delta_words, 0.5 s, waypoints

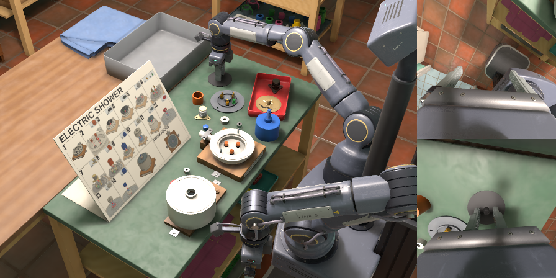R 41 1255 1598, 0 100 0, 36 -1 93, 29. L 104 1165 721, 0 100 0, 14 0 99, 110. Base. Camera 1277, 0 71 71, 100 0 0

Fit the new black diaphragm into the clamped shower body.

R right 1 down 4 tipaway 0 close 29 L right 0 B500500500
